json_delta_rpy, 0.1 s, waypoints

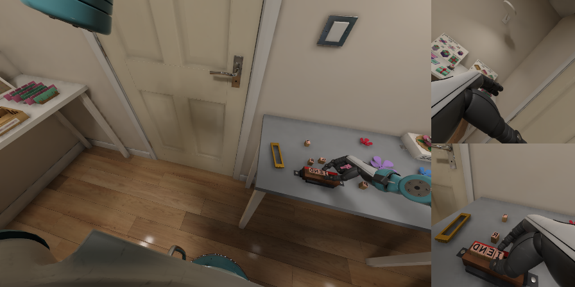R 528 -299 47, 0 58 -82, 100 -1 0, 12, tips 15 27 124, 15 63 126, 7 44 63. L 450 368 542, 93 35 -10, 35 -94 0, 96, tips 15 12 123, 21 -106 124, 4 -106 125. Base. Camera 141 20 561, 62 17 -77, 26 -96 0

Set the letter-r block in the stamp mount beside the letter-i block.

{"right": {"position": {"x": 2.0, "y": 0.4, "z": 17.9}, "rotation": {"roll": 0.3, "pitch": -0.3, "yaw": 0.1}, "grip": 0.24, "thumb": {"thumb_x": 0.0, "thumb_y": -7.3, "thumb_z": 0.0}, "index": {"index_x": 0.0, "index_y": 10.0, "index_z": -1.0}, "middle": {"middle_x": 0.0, "middle_y": 0.0, "middle_z": 3.0}}, "left": {"position": {"x": 0.2, "y": 0.2, "z": 0.5}}, "base": {"forward": 0.0, "left": 0.7, "turn_left": 0.0}}
